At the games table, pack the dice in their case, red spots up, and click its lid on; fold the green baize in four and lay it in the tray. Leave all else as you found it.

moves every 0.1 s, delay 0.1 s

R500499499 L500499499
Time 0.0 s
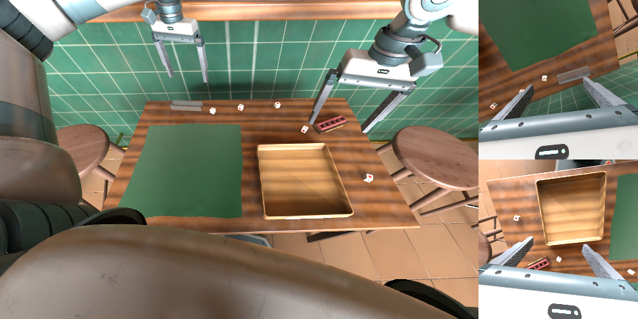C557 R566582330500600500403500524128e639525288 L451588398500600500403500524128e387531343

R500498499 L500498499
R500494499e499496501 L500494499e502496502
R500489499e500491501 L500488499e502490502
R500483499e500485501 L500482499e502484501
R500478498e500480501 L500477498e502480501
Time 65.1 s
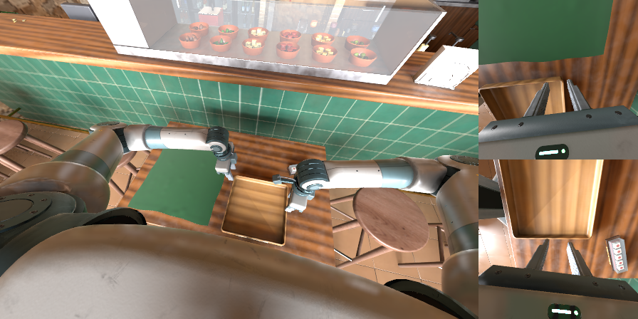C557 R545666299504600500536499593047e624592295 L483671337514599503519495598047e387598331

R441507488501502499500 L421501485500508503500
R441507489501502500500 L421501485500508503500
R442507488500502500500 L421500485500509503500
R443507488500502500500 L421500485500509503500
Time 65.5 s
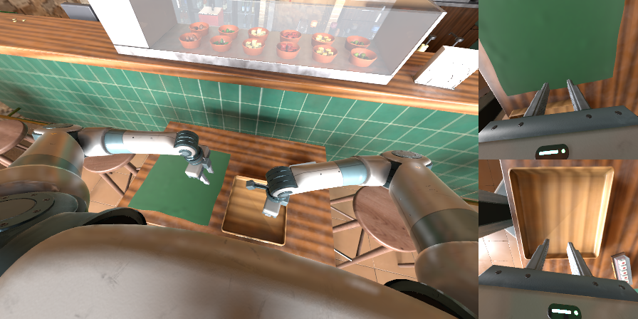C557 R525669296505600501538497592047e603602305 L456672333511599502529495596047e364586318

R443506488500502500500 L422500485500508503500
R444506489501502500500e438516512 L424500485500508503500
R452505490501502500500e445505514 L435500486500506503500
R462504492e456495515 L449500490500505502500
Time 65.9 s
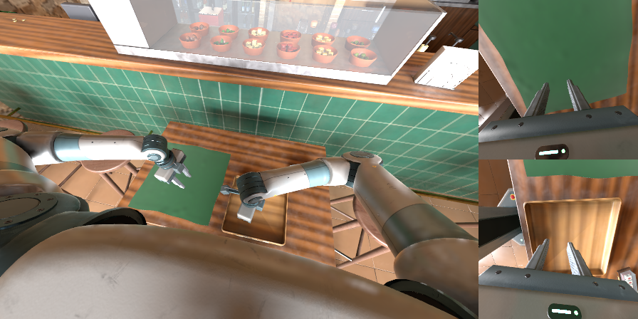C557 R503672292506600501541497591047e582608310 L427672328508600501539496592047e348572301

R478503495500501500500e473492512 L471499494500503502500
L487499497
hold
hold
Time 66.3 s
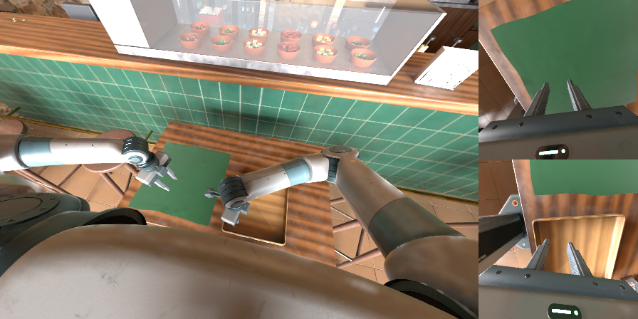C557 R498672291507600501542497591047e575606313 L419672327506600501542497591047e345568297

hold
hold
hold
hold
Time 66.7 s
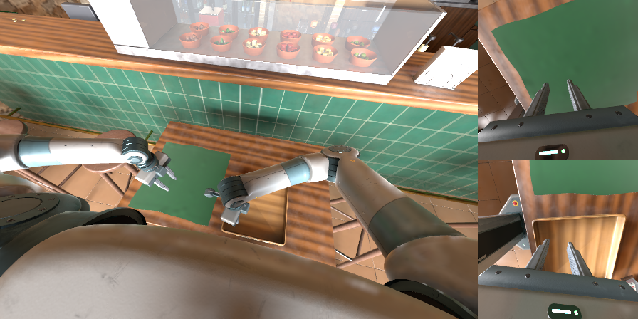C557 R498672291506600501542497591047e575606313 L419672327506600501542497591047e345568297

L503499499
hold
hold
hold
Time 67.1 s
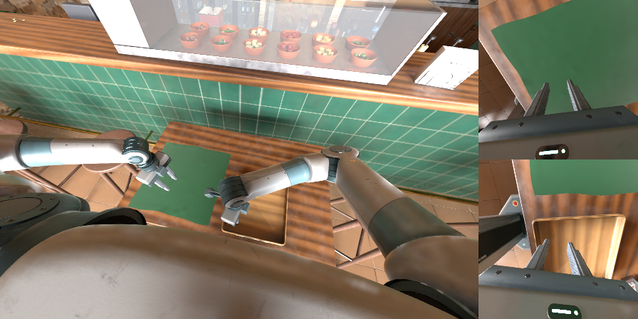C557 R498672291506600500542497591047e575606313 L420672327506600501541497591047e345568297

hold
B499503503
B498513514
B495528529
L496501498 B492540542
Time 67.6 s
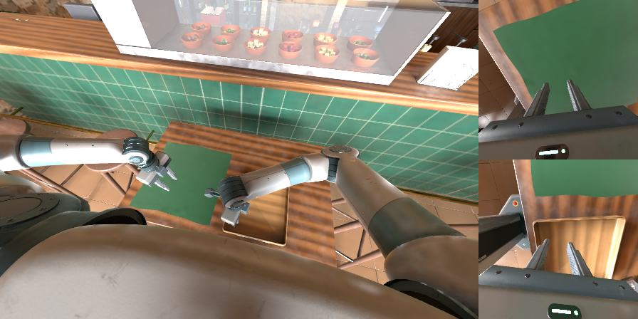C556 R496672292505600501542497591047e569606314 L418672327505600501542497591047e339568295

B490545548
B491543546
B493534536
B496519520
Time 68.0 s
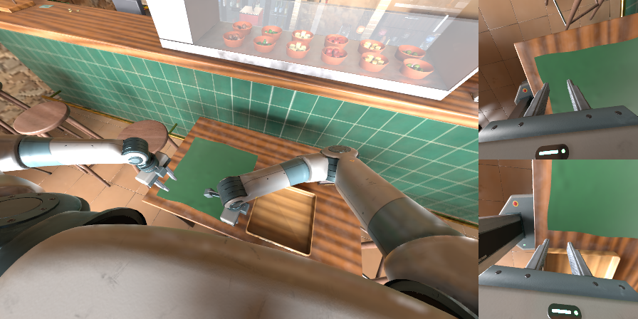C557 R498672291507600500542497591047e575606313 L421673326507600501541497591047e345568295

hold
hold
hold
R497499499
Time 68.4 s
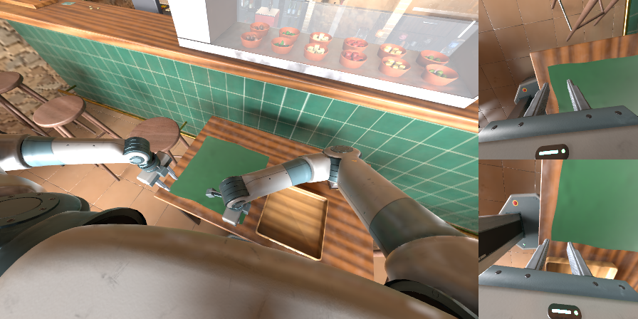C557 R498672292506600501542497591047e575606313 L420672327506600501542497591047e345569298

hold
hold
hold
hold
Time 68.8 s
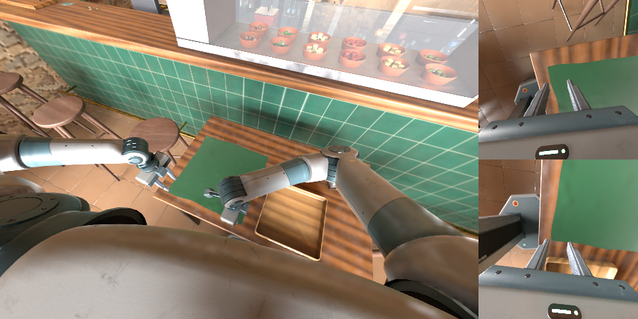C557 R498672291507600500542497591047e576606313 L420673327506600501541497591047e346568297

hold
hold
hold
hold
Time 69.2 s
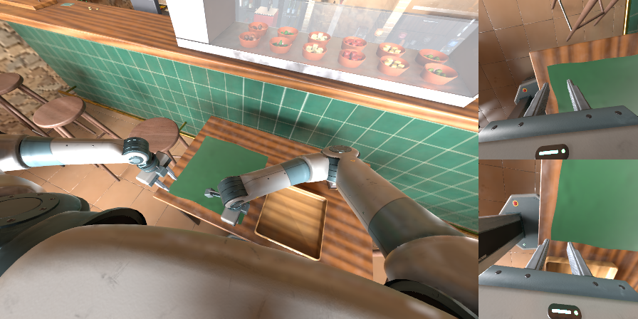C557 R497672291506600500542497591047e575606313 L420672327506600501542497591047e345568297

R499508499 L498507498
R498517498 L495516498
R496527498 L492527498
R495533498 L489533498
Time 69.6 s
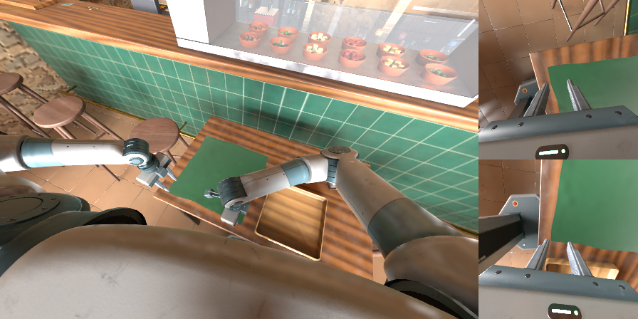C557 R497676291506600500542497591047e575608311 L419676327506600501542497591047e345570297

R495535498 L490534498
R497532499 L494532498
R499526498 L498526498
R500519499 L500519499
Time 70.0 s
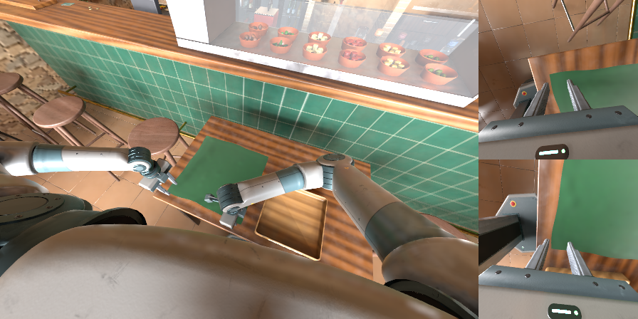C557 R495688291507600500542497591047e574614308 L416689326506600500541497591047e347574298

R501511500 L501510501
R502505502501500500489 L502504503500500500489
R503503505 L503503505
R505503509501501500485 L505503508501500499478
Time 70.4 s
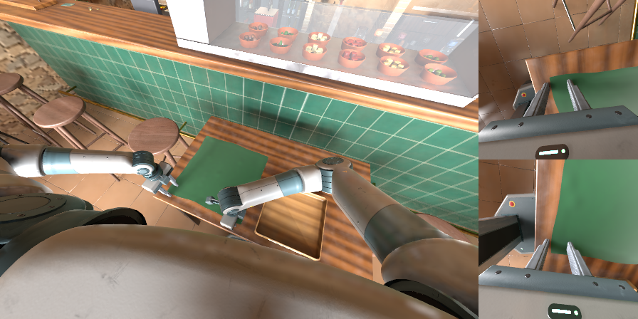C556 R495691291506600500541497591036e574615308 L415691327505600500542498591036e348576299

R506503511 L505503509
R506502511501501500490 L505503509500500500490
R506502510501500499500 L505503509
R505502508500500499493 L504503507500500500493
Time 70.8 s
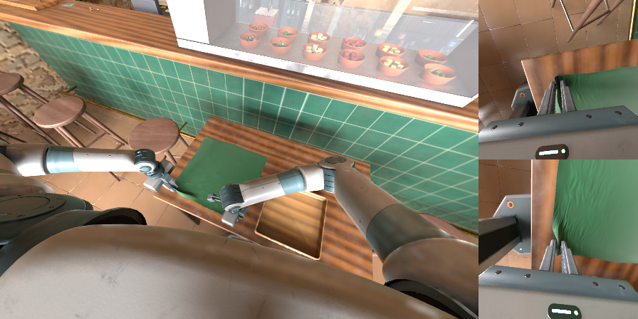C556 R496691295505600501542497591014e576613308 L417691330506600501541497591013e349577301

R504502505500500499493 L503503504500500499493
R503502502500500499495
L501503500
hold
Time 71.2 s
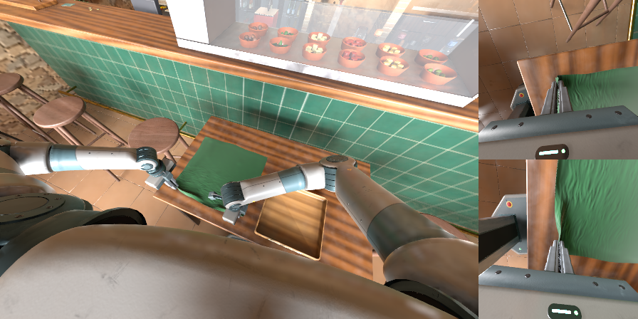C556 R497691296506600501542497591002e576613309 L418691332506600501541497591005e349577301

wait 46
R502501500 L501502500
R502499501 L501499500
R503492502 L502492501
R504482505 L503483504
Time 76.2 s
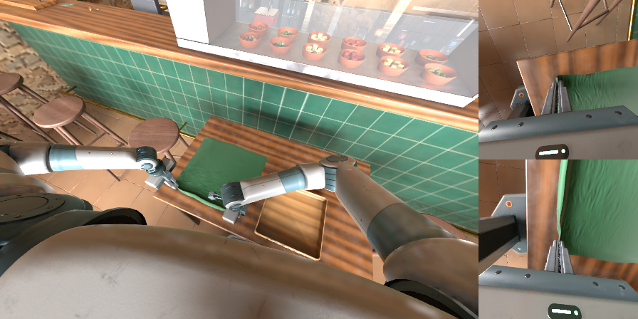C557 R497690296506600501542497591002e576612308 L418690331506600501541497591003e349577301

R507471511 L506472511500500500495
R510466517 L510465517
R511467520 L511466521
R510472519 L510471519
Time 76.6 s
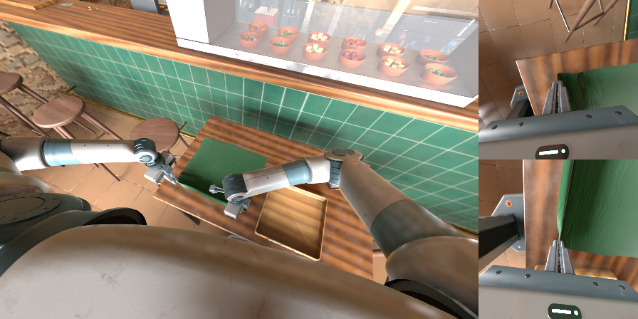C557 R500679302506600501542497591002e580606312 L421679337506600501541497591002e349574302

R507482513 L507481512
L504490505
R501497500500500500500
hold
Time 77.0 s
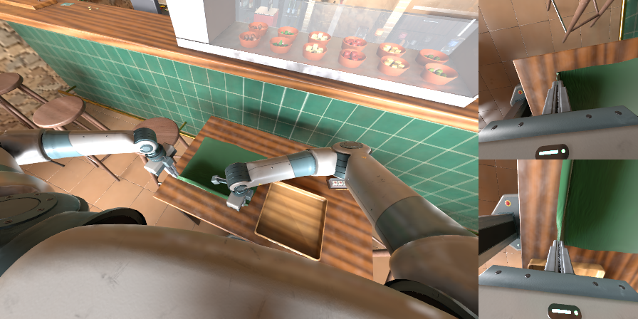C557 R502675304506600501542497591002e581602313 L422676340506600500541497591002e349573303

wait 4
R501500499
hold
hold
R505491507 L504491507500501501500
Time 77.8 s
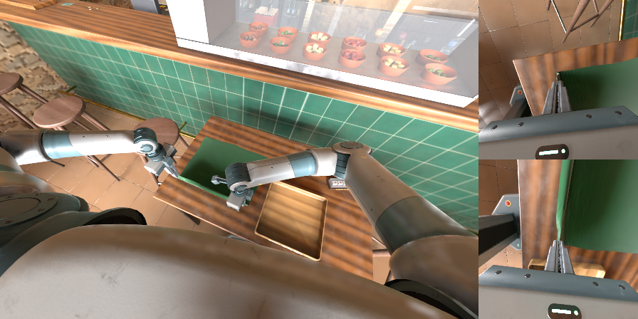C557 R502676304506600501542497591002e581602313 L422676340506600501541497591002e349573303

R510481517 L509481516
R516467530499500501500 L515468530
R521459540 L521459540499500501500e516496528
R524455548 L524454549
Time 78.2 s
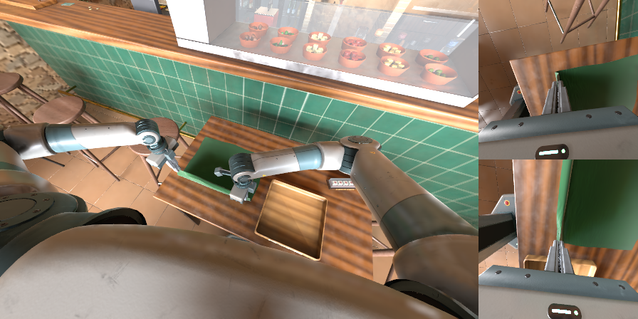C557 R506667313506600500542498591002e587595316 L426667348506600500542497591002e353573308

R526458553499500500500 L527457554499500501500
R528472557 L528472557
R529489559 L529489559
R529511558 L529510558
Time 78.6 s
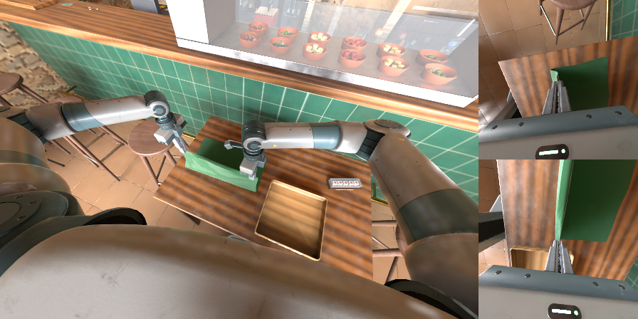C557 R515656332505600498542499591002e595583318 L435656368505600499542499591002e363574322

R528527555500500501500 L527526555500500501500
R526538551 L526537551e547523534
R524543548 L524542548e548522531
R521542542501500500500 L521542543501500500500
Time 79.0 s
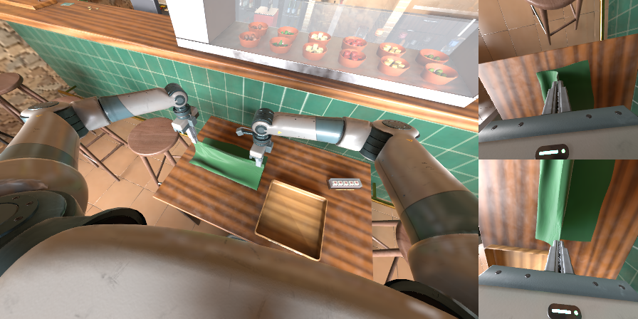C557 R524667350505600497542501591002e597585316 L444667386505600497542501591002e378581333

R518541536 L517541537
R514538527 L513539528
R511536521501500500500 L510536521
R508533515 L508533515501500501500
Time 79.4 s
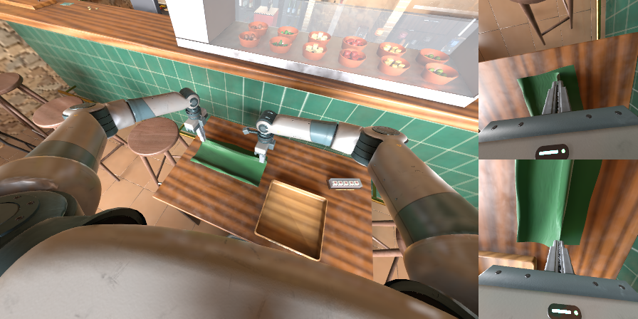C557 R529681361505600497542501591002e593591315 L450681397505600497542501591002e391588339

R507528512 L506529511
R504519506 L504519507
R502509502
hold
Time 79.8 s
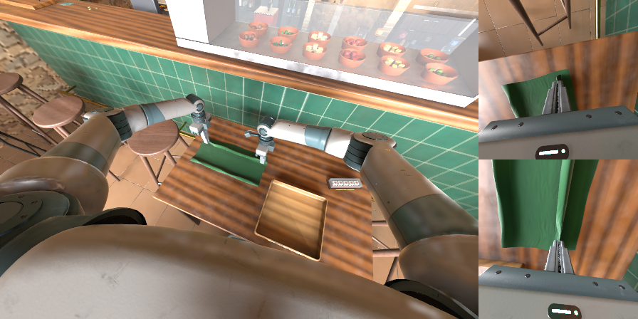C557 R531688365505600498542500591002e590594314 L451689401504600497542501591002e397592340

hold
hold
hold
R501500499500500500514 L501499499500500500514
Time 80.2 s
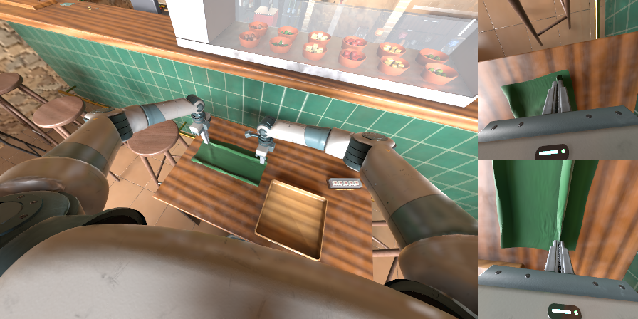C557 R531688365505600498542500591002e590594314 L451689401504600498542500591002e397592340

hold
hold
hold
R502499503500500500512 L502499502500500500512
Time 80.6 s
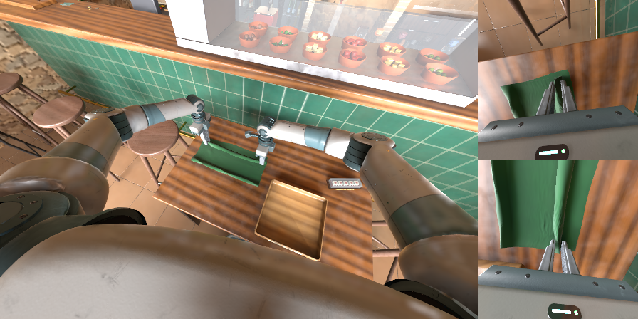C557 R531689365505600498542500591016e590594314 L451689401504600498542500591016e397592340

R505501509 L505501509
R508502516 L508501516
R510502519 L510501519
R510500520 L510499519
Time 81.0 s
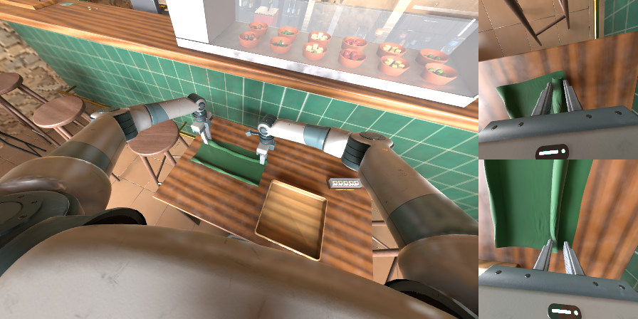C557 R533690369505600497542500591028e588594315 L453689405505600497542501591028e403593342

R509499519 L510498518
R509498517 L509497518
R509497516 L508497517
R507490513500500500525 L507491514501500500525
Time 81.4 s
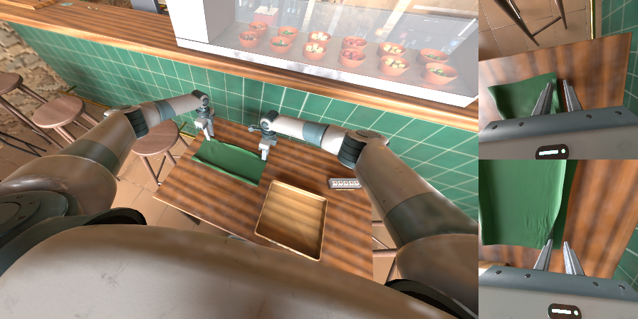C557 R536689376505600497542500591028e586593316 L456689412505600497542501591028e411593345

R505479509 L505480509
R503466506501501500500 L504466504501499500500
R502455504501503500500 L504454501501498500500e492478508
R498457504501509500500 L510455492500492500500
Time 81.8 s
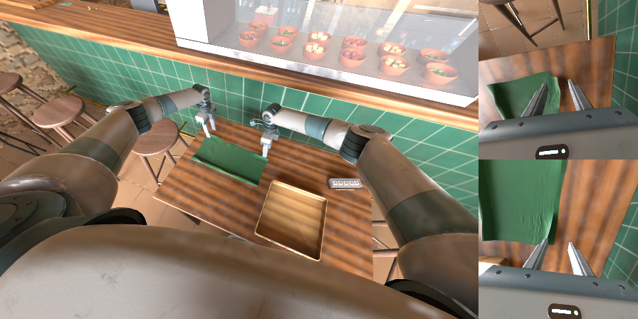C557 R537680379505600498543500590053e588588318 L458680414505600498541500591053e410589346

R494469503500519500500 L518468480499485500500
R488484503500530500500 L526484467499476500500
R484493503500539500500 L533493456499469500500
R481497503500545500500 L537497449499464500500
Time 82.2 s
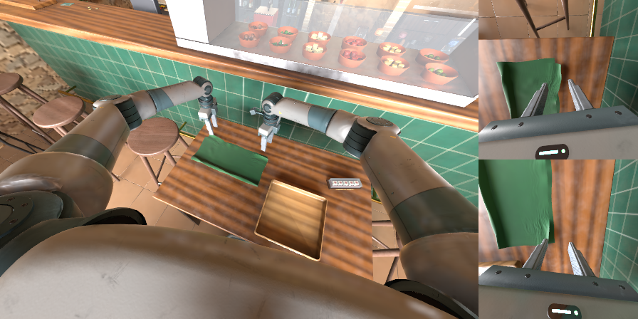C557 R534672381504600497568500573053e586585320 L465672406505600499518500598053e404586345

R480499503501547499500 L540499445499462500500
R480500503501548499500 L540499445498461500500
R480500503501548499500 L540500444498461499500e506515496
R480499504500548499500 L540499445498461499500
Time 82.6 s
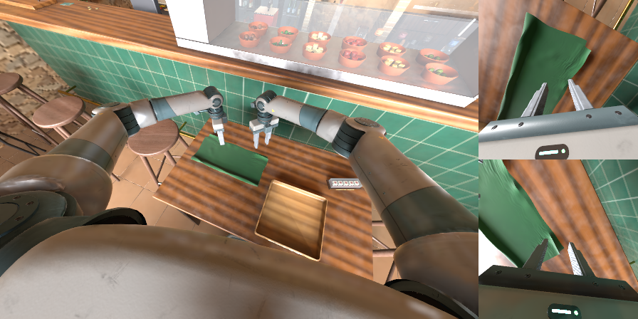C557 R527672382503600495597499525053e579587321 L479672387505600500473501596053e403591343

R480499504500548499500 L540499444498461499500
R480499503500548499500 L540499446498462499500
R481499503500546498500 L538499448498463499500
R484499502500539498500 L533499456499468499500
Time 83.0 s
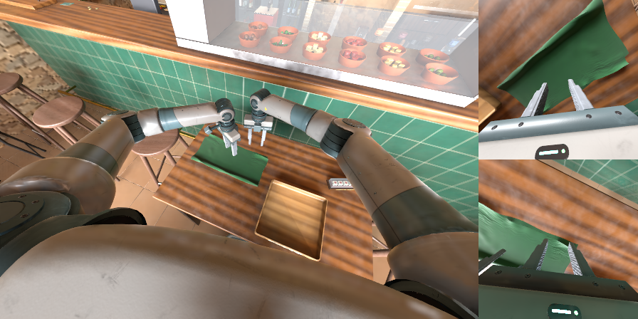C557 R520672384501600494595497469053e571588322 L492672369506600501434503575053e407598341

R488499502500530499500 L526500465499475499500
R492499500500520499500 L516499477499484500500
L509499488499492500500
R499499499 L503499495
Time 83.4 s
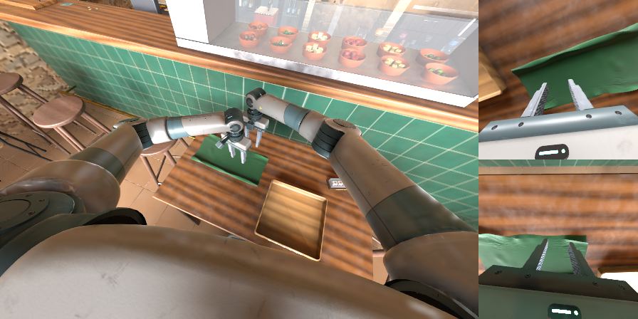C557 R516672385501600493582495443053e566589322 L499672359506600502418504557053e412603340

hold
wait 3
L501499499
R501497498
hold
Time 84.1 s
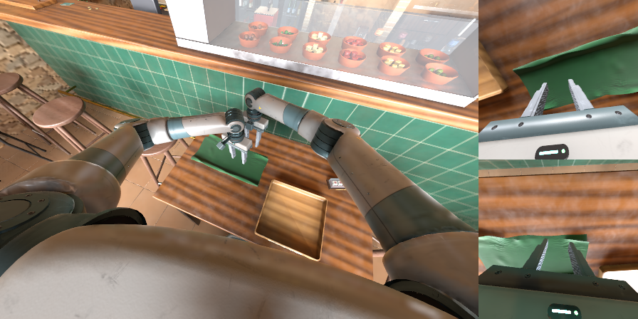C557 R516672385501600493582496443053e566589322 L499672359506600501418504557053e412603340

hold
hold
R501499498
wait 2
B501504502
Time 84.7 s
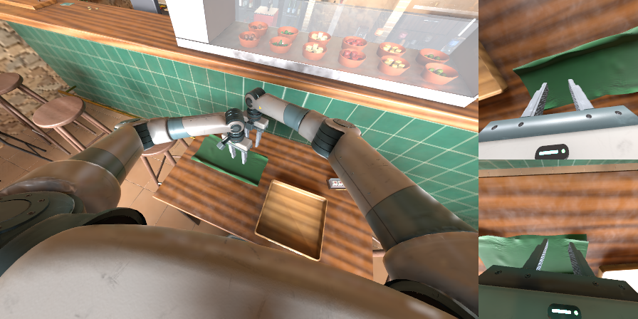C557 R516672385501600493582496443053e566589322 L499672359506600501418504557053e412603340

B504514509
B507529518
B510543527
B512552532
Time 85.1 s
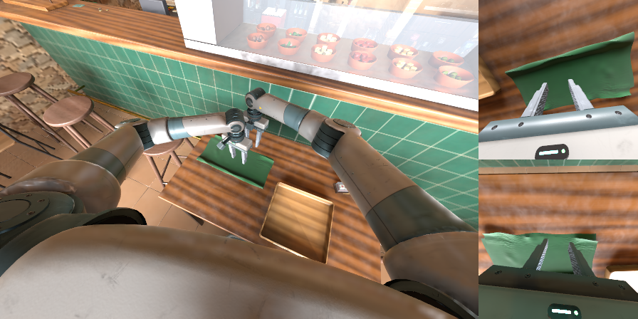C557 R515672385500600493582496443053e568589321 L497672360505600502418504557053e414603340

B513556535
B512555534
B510548530
B508536524
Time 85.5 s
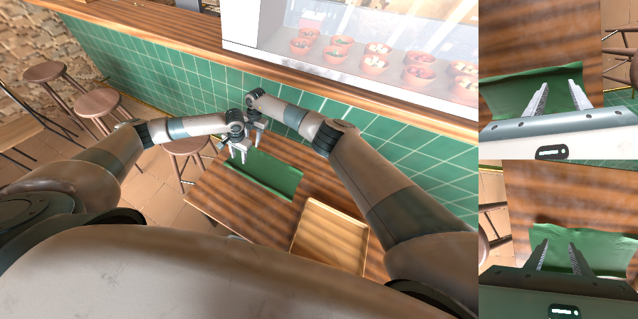C557 R517672384501600493582495443053e571589319 L500672359507600501418505557053e416603339

B505522515
hold
hold
hold
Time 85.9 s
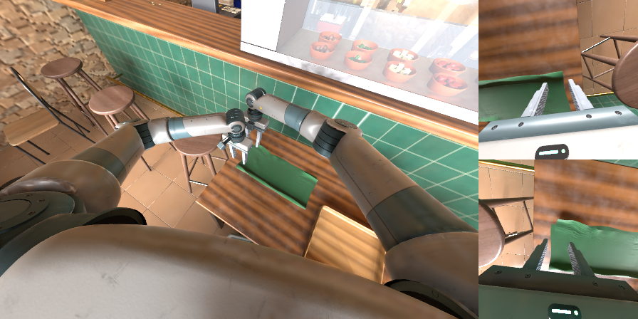C557 R517672384501600493582495443053e568589322 L500672359506600501418504557053e413603340

hold
hold
hold
hold
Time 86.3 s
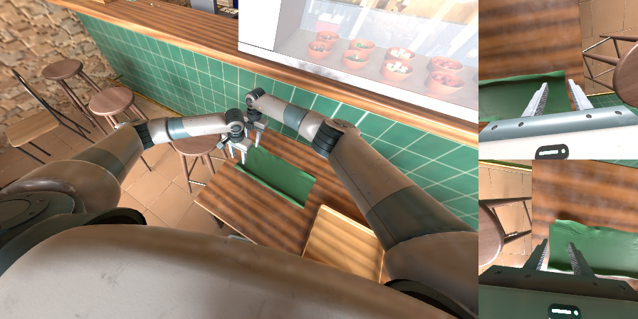C557 R516672385501600493582495443053e567589322 L499672359506600501418504557053e412603340

hold
hold
R500507499 L502507498
R498517500500501500500 L501517499500501500500
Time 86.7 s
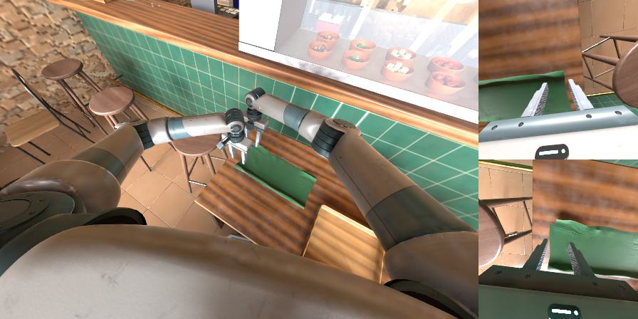C557 R516673385501600493582496443053e566589322 L499673359506600502418504557053e412603340

R497528501500502500500 L502528498
R497534502 L503534498501502500500
R499535501501502500500 L504535498
R500532500 L502533498
